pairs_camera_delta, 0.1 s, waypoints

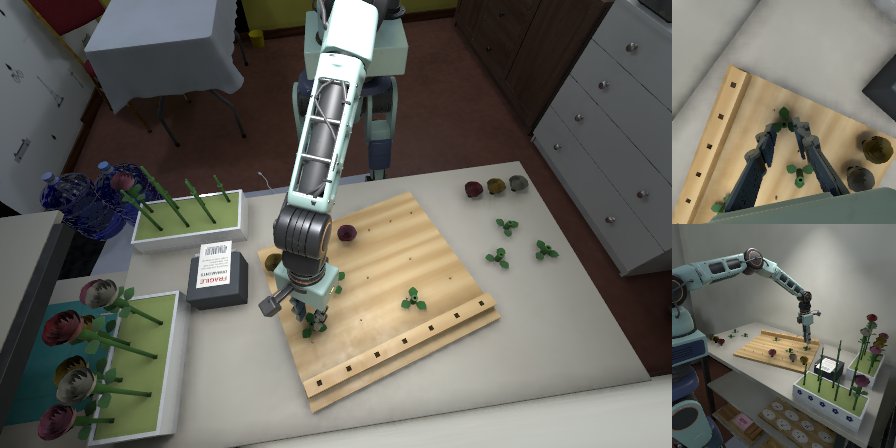R -55 194 655, -3 65 76, -89 -36 27, 30. Base. Camera 1524, -5 -53 -85

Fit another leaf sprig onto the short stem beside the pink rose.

position x=+2 y=+17 z=+27 | base forward=+0 left=+0 turn_left=+0.0
